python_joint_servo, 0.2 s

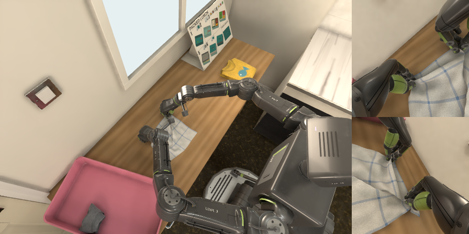R joints 82 16 -87 59 80 -49 4, 650 -20 17, 2 2 -100, 76 65 2, 0, tips 14 40 125, 23 49 125, 4 49 126, -13 47 122, -28 49 109. L joints 97 27 -114 77 68 -47 62, 644 138 16, 1 -2 -100, -100 4 -1, 0, tips 15 -40 125, 22 -52 126, 4 -49 126, -13 -48 122, -28 -49 109. Torso joints 291. Base. Camera 275 387 980, 30 -39 -87, -80 -60 -1
right.servo_j([1.434, 0.282, -1.511, 1.036, 1.405, -0.852, 0.067])
right.gripper.move(0.000)
right.move_thumb(0.014, 0.040, 0.125)
right.move_index(0.023, 0.049, 0.125)
right.move_middle(0.004, 0.049, 0.126)
right.move_ring(-0.013, 0.047, 0.122)
right.move_little(-0.028, 0.049, 0.109)
left.servo_j([1.701, 0.479, -1.985, 1.340, 1.185, -0.827, 1.078])
left.gripper.move(0.000)
left.move_thumb(0.015, -0.040, 0.125)
left.move_index(0.022, -0.052, 0.126)
left.move_middle(0.004, -0.049, 0.126)
left.move_ring(-0.013, -0.048, 0.122)
left.move_little(-0.028, -0.049, 0.109)
torso.move(0.291)
base.move(0.000, 0.000, 0.000)

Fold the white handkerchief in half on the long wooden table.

right.servo_j([1.433, 0.282, -1.511, 1.035, 1.405, -0.851, 0.066])
right.move_thumb(0.016, 0.035, 0.123)
right.move_index(0.023, 0.063, 0.127)
right.move_middle(0.004, 0.061, 0.126)
right.move_ring(-0.014, 0.066, 0.123)
right.move_little(-0.030, 0.065, 0.111)
left.servo_j([1.699, 0.480, -1.986, 1.340, 1.183, -0.826, 1.079])
left.move_thumb(0.015, -0.035, 0.123)
left.move_index(0.021, -0.064, 0.127)
left.move_middle(0.004, -0.061, 0.126)
left.move_ring(-0.014, -0.065, 0.123)
left.move_little(-0.031, -0.067, 0.111)
